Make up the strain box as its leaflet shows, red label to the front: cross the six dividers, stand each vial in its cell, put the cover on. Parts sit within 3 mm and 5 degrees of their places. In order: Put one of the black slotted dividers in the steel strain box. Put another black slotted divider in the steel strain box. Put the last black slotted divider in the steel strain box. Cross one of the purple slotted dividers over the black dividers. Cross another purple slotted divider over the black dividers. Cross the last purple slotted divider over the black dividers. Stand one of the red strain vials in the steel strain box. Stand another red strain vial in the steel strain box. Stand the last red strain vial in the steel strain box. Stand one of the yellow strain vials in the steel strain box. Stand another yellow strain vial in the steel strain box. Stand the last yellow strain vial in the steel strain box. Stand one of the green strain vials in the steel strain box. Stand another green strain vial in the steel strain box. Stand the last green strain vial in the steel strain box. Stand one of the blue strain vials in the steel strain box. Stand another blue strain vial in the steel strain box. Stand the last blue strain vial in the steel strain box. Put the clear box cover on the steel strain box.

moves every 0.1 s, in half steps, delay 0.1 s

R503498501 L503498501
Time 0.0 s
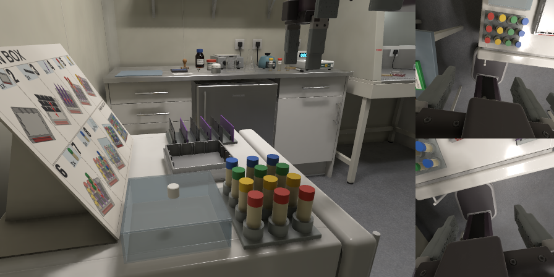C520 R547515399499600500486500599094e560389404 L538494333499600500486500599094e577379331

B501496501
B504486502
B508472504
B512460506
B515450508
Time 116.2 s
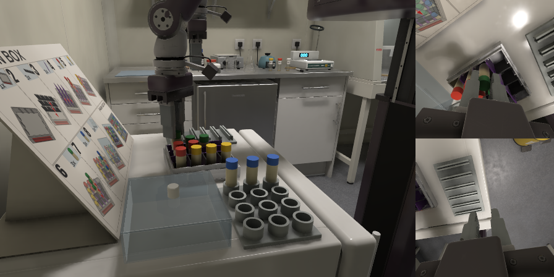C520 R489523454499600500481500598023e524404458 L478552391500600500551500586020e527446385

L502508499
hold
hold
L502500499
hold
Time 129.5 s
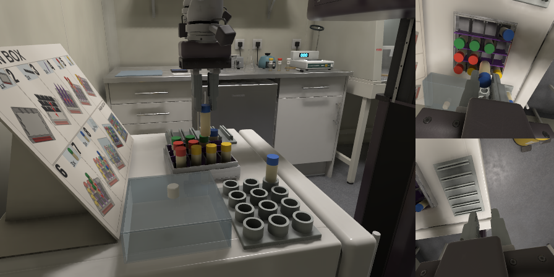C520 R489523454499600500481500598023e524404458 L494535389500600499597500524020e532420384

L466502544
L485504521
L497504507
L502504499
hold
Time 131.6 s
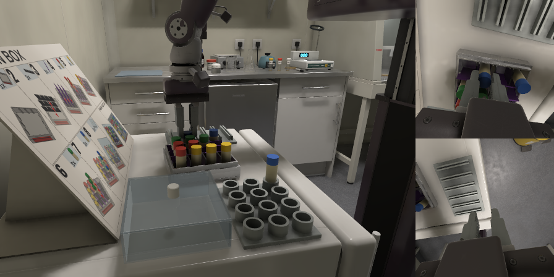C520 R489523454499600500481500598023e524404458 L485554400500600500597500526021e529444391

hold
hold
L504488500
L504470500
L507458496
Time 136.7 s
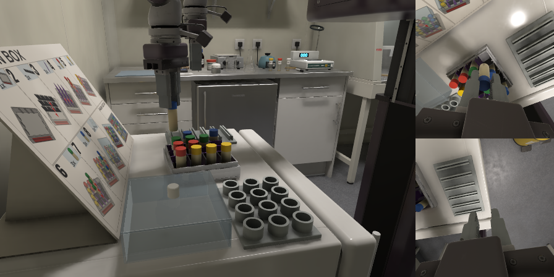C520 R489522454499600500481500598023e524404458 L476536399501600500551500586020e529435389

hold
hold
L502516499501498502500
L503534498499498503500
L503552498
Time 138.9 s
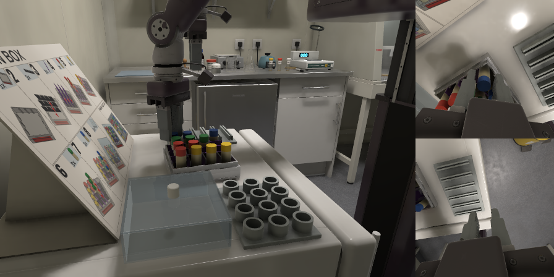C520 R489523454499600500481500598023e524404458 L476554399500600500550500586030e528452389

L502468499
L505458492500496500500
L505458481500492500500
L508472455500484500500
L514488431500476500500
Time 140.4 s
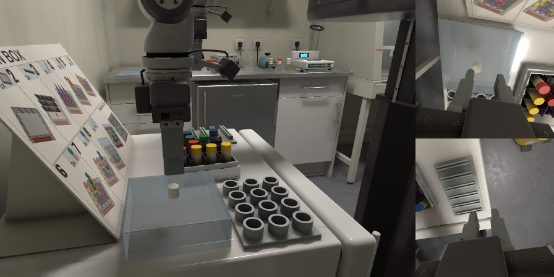C520 R489522454499600500481500598023e524404458 L484547340499600501482499598035e531439354

L503512489
L502502496498498501500
L503498501
hold
hold
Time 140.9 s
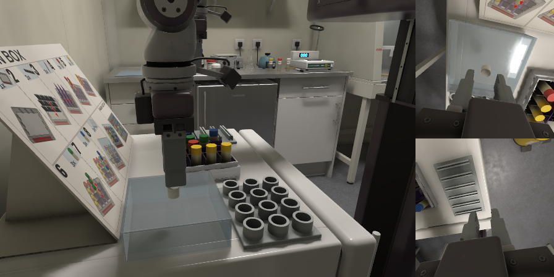C520 R489522454499600500481500598023e524404458 L485548339499600500479500598035e531441353

hold
L501498502
L502498503
hold
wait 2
L500512500500502500500
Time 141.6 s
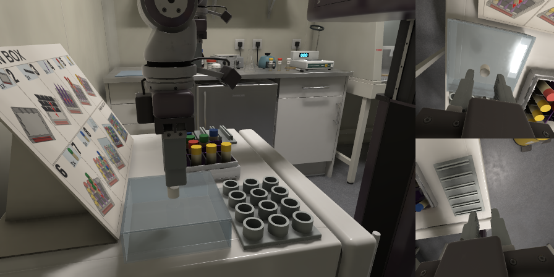C520 R489522454499600500481500598023e524404458 L485548339499600500480500598035e531441353

L497524499
L497530499
L500528500
L503520501
L503508501498500501477
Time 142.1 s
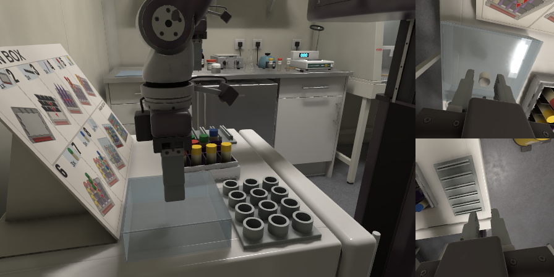C520 R489523454499600500481500598023e524404458 L484556339500600500480500598035e531449353

hold
hold
hold
L500494500
L500480500
L500458500
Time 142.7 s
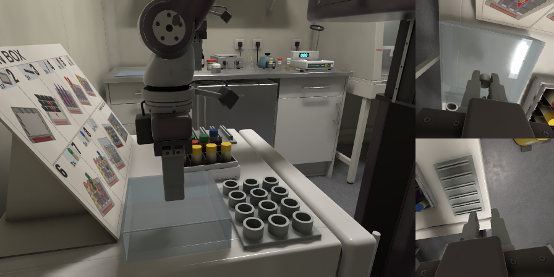C520 R489523454499600500481500598023e524404458 L484555339500600500480500598017e531447353

L503430501
L504412502
L502416511
L507436526
L510462555500498500500
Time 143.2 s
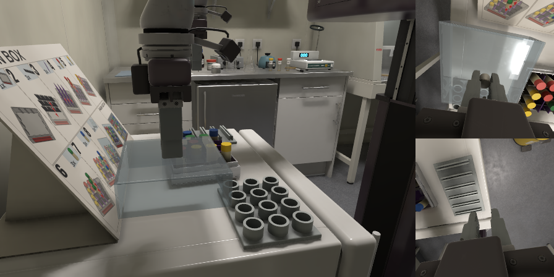C520 R489522454499600500481500598023e524404458 L484536341499600499480500598017e532430355

L514484585500496500500
L519496608502496499500
L519498617502496499500
L522498620
L523498619502496499500
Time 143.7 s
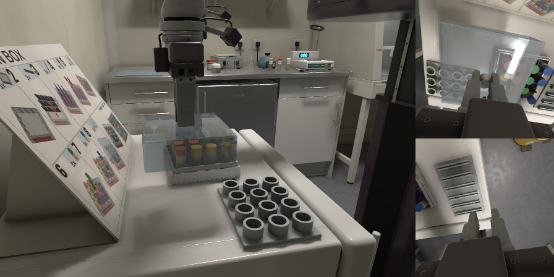C520 R489523454499600500481500598023e524404458 L488535369499600499477501597017e532423371

L519496612502496499500
L517498597
L512506565502498499500
L507512535
L504508514
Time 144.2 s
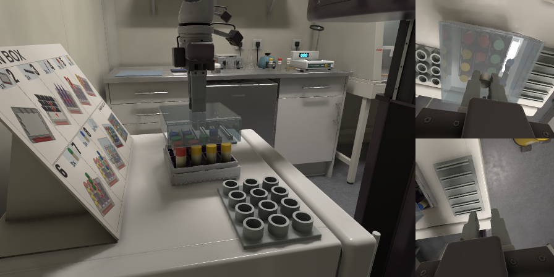C520 R489523454499600500481500598023e524404458 L492536389500600500475500597017e533423384

hold
hold
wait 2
L502498499
hold
L501498497
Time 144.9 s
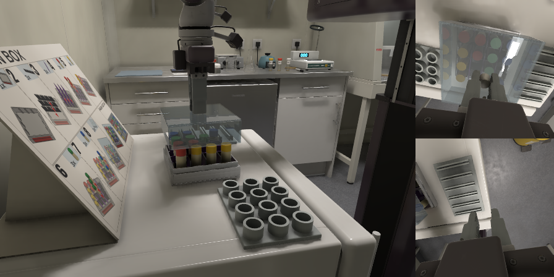C520 R489523454499600500481500598023e524404458 L492537390500600500475500597017e533424385

hold
L503498498
hold
hold
L503510498
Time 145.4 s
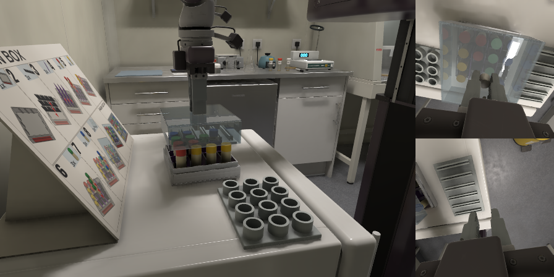C520 R489523454499600500481500598023e524404458 L492537390500600500475500597017e533424384

L503522498
L504532500
L503534501
L502528499
L502518499
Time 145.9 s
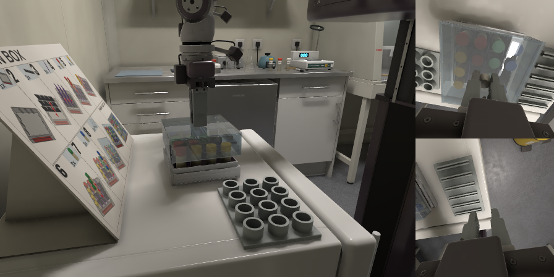C520 R489523454499600500481500598023e524404458 L492544390501600500475500597017e532429385

L503512498
L504508500
L503508501
L502508499
L502506499
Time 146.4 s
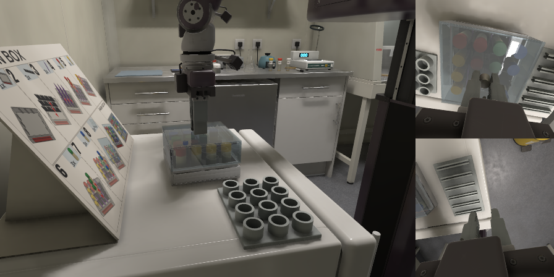C520 R489523454499600500481500598023e524404458 L492548390500600500475500597017e531434385

L502504499
L503504501
hold
hold
L503500498500500500519
hold
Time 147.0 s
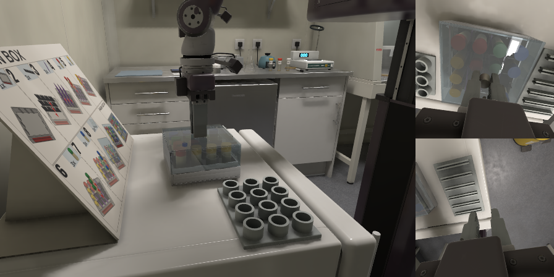C520 R489523454499600500481500598023e524404458 L492550390500600500475500597017e531435385

hold
hold
L502496499
L503480501
L503462498
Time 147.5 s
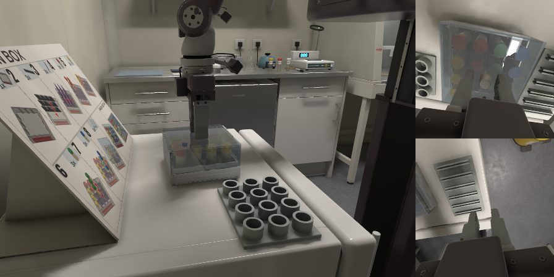C520 R489523454499600500481500598023e524404458 L492548390500600500475500597036e531434385

L514442489
L529430478
L547430462
L561438451
L556454457
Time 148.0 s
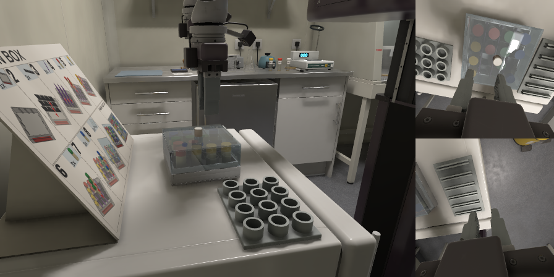C520 R489523454499600500481500598023e524404458 L499534384499600500475500597036e535419382

L538470470
L519486486
L507496496
hold
hold
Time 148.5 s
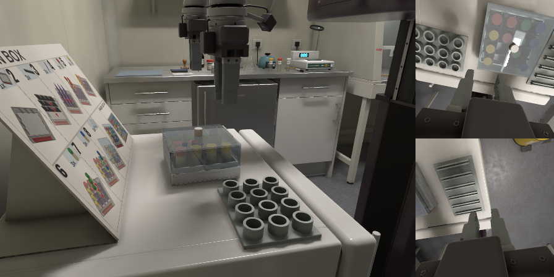C520 R489523454499600500481500598023e524404458 L506529379500600500475500597036e539411377

hold
hold
hold
hold
hold
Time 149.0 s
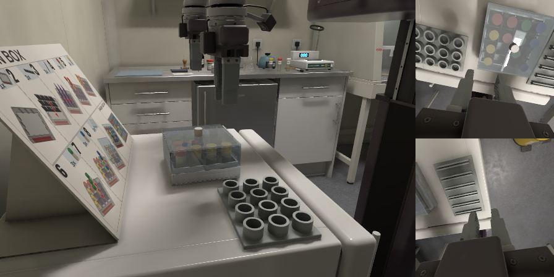C520 R489522454499600500481500598023e524404458 L506529379500600500475500597036e539411377

hold
hold
hold
hold
hold
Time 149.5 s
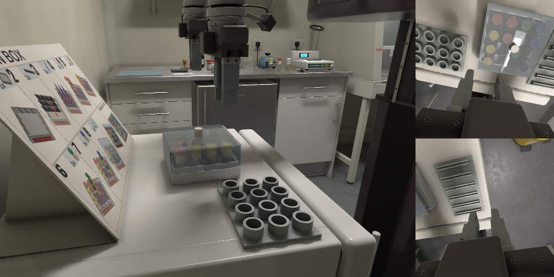C520 R489523454499600500481500598023e524404458 L506529379500600500475500597036e539411377

done
